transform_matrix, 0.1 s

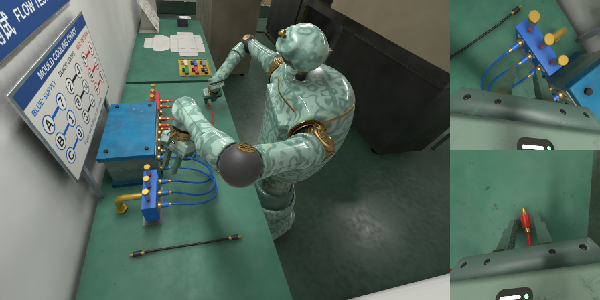R 405 -434 30, 18 -44 -88, -93 -38 0, 33. L 524 230 208, 29 36 -89, 78 -63 0, 34. Base. Camera 394 666 790, -8 -67 -74, -100 2 9
right matrix: 0.333 -0.926 0.177 0.405 -0.818 -0.377 -0.435 -0.434 0.470 0.001 -0.883 0.030; gripper: 0.033
left matrix: 0.554 0.781 0.290 0.524 0.691 -0.625 0.363 0.230 0.464 -0.001 -0.886 0.208; gripper: 0.034
base: 0.000 0.000 0.000

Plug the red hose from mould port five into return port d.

right matrix: 0.334 -0.926 0.177 0.404 -0.818 -0.378 -0.433 -0.434 0.468 -0.001 -0.884 0.017
left matrix: 0.554 0.780 0.289 0.524 0.691 -0.625 0.363 0.230 0.464 -0.001 -0.886 0.208
